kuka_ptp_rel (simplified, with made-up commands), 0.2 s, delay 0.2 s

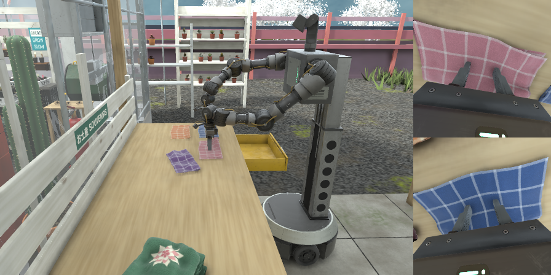R joints 87 7 -127 56 -56 17 -34, 629 -171 818, 0 0 -100, -1 -100 0, 49. L joints 41 -8 1 60 -32 -103 -145, 635 150 818, 0 0 -100, 0 -100 0, 51. Torso joints 772. Base. Camera 724 1748 1486, -4 -93 -36, -100 4 0

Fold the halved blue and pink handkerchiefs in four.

R: PTP_REL {A1 -0.28, A2 -0.17, A3 -0.13, A4 -0.49, A5 0.15, A6 0.10, A7 -0.16}
L: PTP_REL {A1 -0.17, A2 0.12, A3 -0.10, A4 -0.10, A5 -0.03, A6 0.29, A7 0.03}
